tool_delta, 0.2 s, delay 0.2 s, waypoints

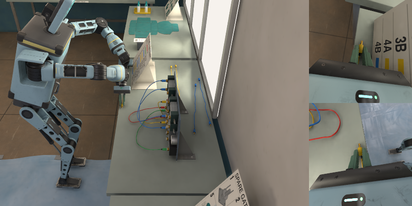R -205 1203 1569, 1 76 -65, -100 0 -2, 12. L -208 1203 2071, 3 76 65, 100 0 -4, 12. Base. Camera 1218, 1 61 80, 100 -1 0

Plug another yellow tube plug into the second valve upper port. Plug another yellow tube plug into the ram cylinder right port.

R504499492500499499488 L505501493500500500488 B500500500
